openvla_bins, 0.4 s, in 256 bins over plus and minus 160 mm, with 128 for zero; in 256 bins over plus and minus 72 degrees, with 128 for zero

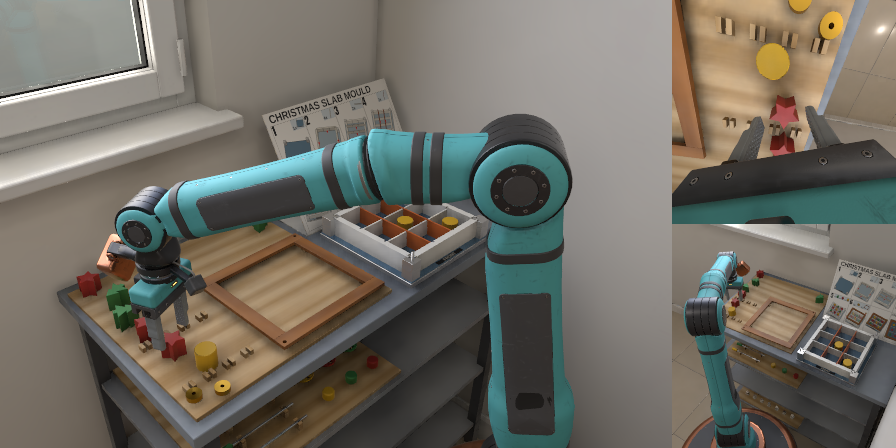R -288 186 1041, 0 86 51, -36 47 -80, 59. Camera 753, 1 -86 -51

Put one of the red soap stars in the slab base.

129 135 133 128 128 128 94
